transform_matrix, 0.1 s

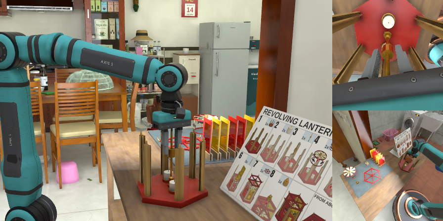R 491 -280 141, 0 0 -100, -99 -17 0, 31. Camera 124 -1265 491, 33 92 -21, 94 -33 1
matrix: 0.169 -0.986 -0.002 0.491 -0.986 -0.169 -0.002 -0.280 0.001 0.002 -1.000 0.141; gripper: 0.031

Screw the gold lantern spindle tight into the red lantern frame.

matrix: 0.179 -0.984 -0.003 0.491 -0.984 -0.179 -0.001 -0.280 0.001 0.003 -1.000 0.141
